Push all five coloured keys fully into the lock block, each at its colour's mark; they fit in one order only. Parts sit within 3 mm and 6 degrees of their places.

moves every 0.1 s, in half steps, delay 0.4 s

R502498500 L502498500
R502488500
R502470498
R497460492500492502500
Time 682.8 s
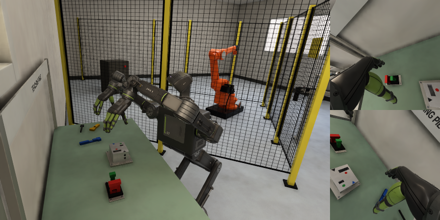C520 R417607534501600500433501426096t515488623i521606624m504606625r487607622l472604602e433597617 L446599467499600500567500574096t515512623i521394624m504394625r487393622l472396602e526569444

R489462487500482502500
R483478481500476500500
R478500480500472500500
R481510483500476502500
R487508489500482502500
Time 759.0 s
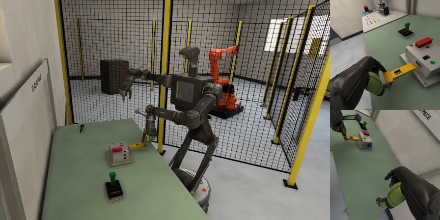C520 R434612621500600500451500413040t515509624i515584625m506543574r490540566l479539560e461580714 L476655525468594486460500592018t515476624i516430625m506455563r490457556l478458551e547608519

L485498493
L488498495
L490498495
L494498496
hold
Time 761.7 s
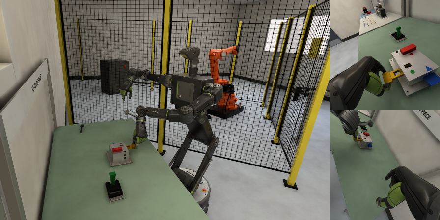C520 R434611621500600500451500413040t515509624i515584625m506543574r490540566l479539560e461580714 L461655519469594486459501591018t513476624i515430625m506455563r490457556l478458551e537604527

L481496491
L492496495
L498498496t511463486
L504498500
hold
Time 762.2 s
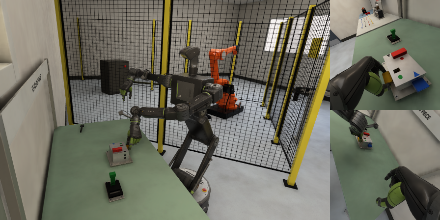C520 R434611621500600500451500413040t515509624i515584625m506543574r490540566l479539560e461580714 L452655515469594486460501592018t513476624i515430625m506455563r490457556l478458551e531603533

hold
hold
Lt507471491i505530489
Lt502490498i501511498
Lt499501500i498499500
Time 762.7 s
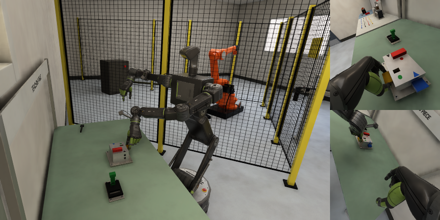C520 R433612621500600500451500413040t515509624i515584625m506543574r490540566l479539560e461580714 L452655515468594485460501592018t514476624i515430625m506455563r490457556l478458551e532603532

Lt499502500i493497500
Lt500504500i497495500
Lt501517499i498483499m500501505r500502503l501502502
Lt501516500i498481499m500502507r500503504l500501503
Lt501511500i499489500m500502508r500502506l501502506
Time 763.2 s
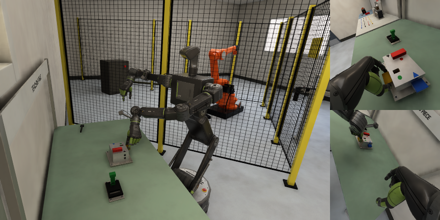C520 R433612621500600500451500413040t515509624i515584625m506543574r490540566l479539560e461580714 L452655515468594485460501592021t514479624i517429626m506455563r490457556l478458551e532603532

L504498500i500499500m500500506
Lt500499500m500499504l500500503
Lm500499503r500500502l500500502
Lr500500502l500500502
L504494500
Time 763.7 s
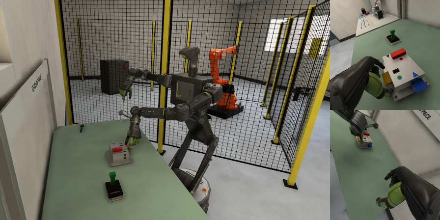C520 R434612621500600500451500413040t515509624i515584625m506543574r490540566l479539560e461580714 L452655515468594485460501592045t515494624i515410625m506457569r490460560l478460554e532603532

L508480501r500500502
L512462505
L517442507e505472482
L521428508e506464477
L519426507e505464482
L514430505
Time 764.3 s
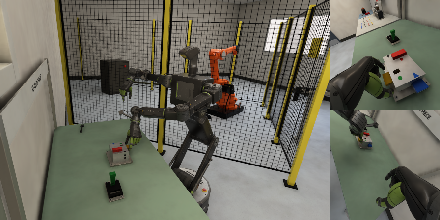C520 R433612621500600500451500413040t515509624i515584625m506543574r490540566l479539560e461580714 L452654515468594485460501592043t515493624i515413625m506456574r490460565l478461559e533602531

L510444505
L508462503
L506482502
hold
hold
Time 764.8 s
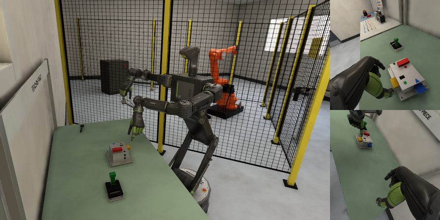C520 R434612621500600500451500413040t515509624i515584625m506543574r490540566l479539560e461580714 L456636516467593485460501592043t515493624i515413625m506456574r490460566l478461559e535594525

B501501499
B508505490
B521512475
B534519459
B542522450
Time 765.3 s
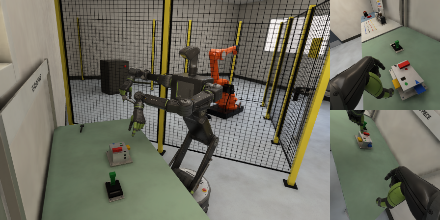C520 R433612621500600500451500413040t515509624i515584625m506543574r490540566l479539560e461580714 L457631517468594485460501592043t515493624i515413625m506456574r490460566l478461559e535592525

L497504488502500498500 B544523448
B538521455
B526515468
B511506486
hold
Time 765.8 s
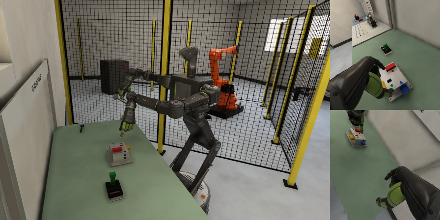C520 R429611620500600500440500420040t515509624i515584625m506543574r490540566l479539560e467580710 L439631514466594490473500596043t515493624i515413625m506456574r490460566l478461559e520592514

hold
hold
hold
hold
hold
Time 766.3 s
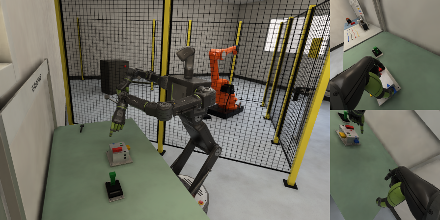C520 R427611621500600500434500425040t515509624i515584625m506543574r490540566l479539560e474580707 L428631514466594492480501598043t515493624i515413625m506456574r490460566l478461559e505592505

hold
hold
hold
L507498481500510498500t500495500i500505500
L511502459502520494500t501490500i501510500m500500499
